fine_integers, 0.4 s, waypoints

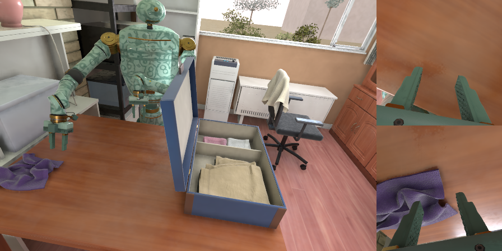R 629 -412 93, 37 -9 -93, 26 97 1, 47. L 351 -66 106, 28 -1 -96, -2 -100 1, 47. Base. Camera 1428 35 709, -84 16 -52, 14 99 9
62897,-41186,9346,3592,27328,-610,4651,35150,-6588,10650,30981,-256,4390,4695,0,0,0

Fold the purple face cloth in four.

62824,-41071,9475,3584,27307,-627,4651,34990,-6496,10759,30953,-251,4407,4695,1287,-2987,246
